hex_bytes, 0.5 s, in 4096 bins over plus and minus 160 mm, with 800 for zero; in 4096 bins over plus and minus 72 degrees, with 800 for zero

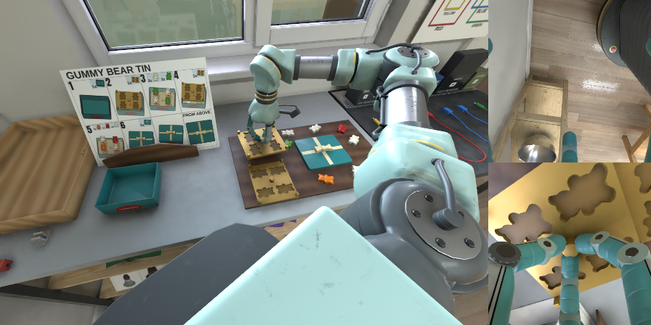R 61 452 485, 0 100 0, -67 0 -74, 9, tips 0 -13 145, 12 8 145, -10 6 145. L -463 357 -179, 0 100 0, 58 0 82, 142, tips 0 82 147, 71 -41 147, -71 -41 147. Base. Head -37 50. Camera 526, 0 77 64, 100 0 0

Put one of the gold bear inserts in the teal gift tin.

82ED066408027F983DEFB80080080080A7EF7FF800800800800800800800800800000800800800800800800800800800800800800800800
